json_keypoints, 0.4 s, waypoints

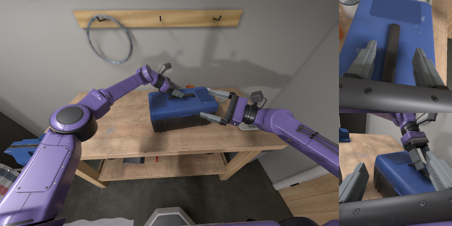R 463 -174 317, 54 84 -7, 78 -46 42, 94. L 669 -93 235, 11 -83 -55, -99 -14 0, 60. Camera 132 -6 604, 71 -4 -71, -5 -100 0
{"right": {"points": [398.2, -275.2, 325.1, 418.1, -147.9, 292.5, 507.0, -200.6, 340.6]}, "left": {"points": [655.6, 6.5, 301.4, 629.9, -98.1, 235.2, 708.8, -87.2, 235.3]}}

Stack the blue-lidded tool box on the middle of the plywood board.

{"right": {"points": [397.4, -274.1, 325.9, 417.4, -146.9, 293.2, 506.3, -199.5, 341.4]}, "left": {"points": [628.4, 52.3, 354.8, 602.5, -50.7, 286.1, 681.4, -39.6, 286.0]}}
